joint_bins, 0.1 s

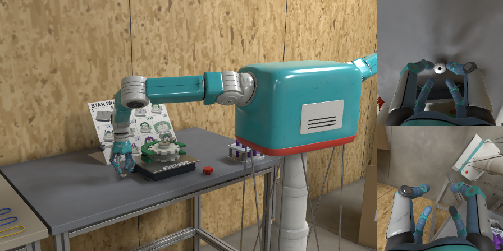R joints 52 102 -69 137 86 -68 -29, 280 -402 1002, 0 -1 -100, 20 98 -1, 56, tips 0 -35 123, 34 0 123, 0 35 123, -34 0 123. L joints 51 83 -79 85 -85 59 59, 405 547 893, -1 0 -100, 67 74 -1, 37, tips 0 26 123, 25 0 123, 0 -25 123, -26 0 123. Torso joints 539. Base. Camera -1125 1016 1494, 86 -44 -25, -45 -89 0

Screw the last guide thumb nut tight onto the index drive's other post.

128 128 128 128 128 128 128 112 128 128 128 128 128 128 128 128 128 128 128 128 126 125 128 124 130 127 129 76 128 128 128 128 128 128 128 128 128 128 128 128 128 128 128 128
